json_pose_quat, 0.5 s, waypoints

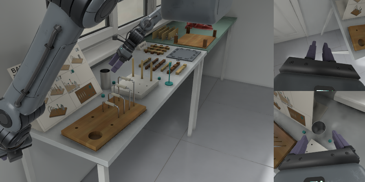R 495 -202 927, 50 42 -76, 65 -76 0, 84. L 341 576 978, 58 -27 -77, -42 -91 0, 25. Base. Camera -256 928 1483, 42 -78 -46, -88 -47 0
{"right": {"position": [0.495, -0.202, 0.927], "rotation": [0.119, -0.880, -0.324, -0.326], "gripper": 0.084}, "left": {"position": [0.341, 0.576, 0.978], "rotation": [0.074, 0.917, -0.203, 0.334], "gripper": 0.025}, "base": [0.000, 0.000, 0.000]}

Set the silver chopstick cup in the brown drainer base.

{"right": {"position": [0.538, -0.167, 0.864]}, "left": {"position": [0.341, 0.575, 0.978], "rotation": [0.073, 0.918, -0.202, 0.334], "gripper": 0.026}}
